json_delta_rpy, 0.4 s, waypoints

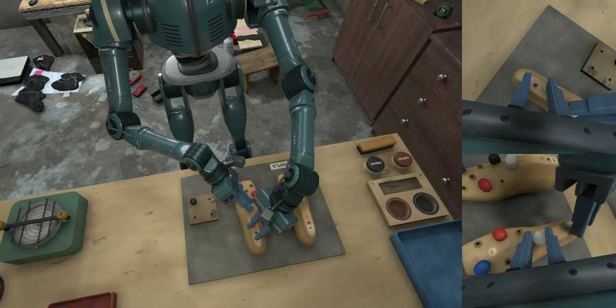R 578 50 887, 53 54 -65, 83 -20 51, 20. L 659 47 900, 20 -54 -82, -94 -34 -1, 25. Base. Camera 833 -33 1599, -52 8 -85, 22 97 -4

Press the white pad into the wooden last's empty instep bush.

{"right": {"position": {"x": 8.6, "y": -5.6, "z": -19.1}, "rotation": {"roll": -0.2, "pitch": 0.1, "yaw": -0.1}, "grip": 0.00}, "left": {"position": {"x": -0.3, "y": 0.7, "z": -8.9}, "rotation": {"roll": 0.5, "pitch": 0.4, "yaw": -0.1}}, "base": {"forward": 0.1, "left": -0.1, "turn_left": 0.0}}
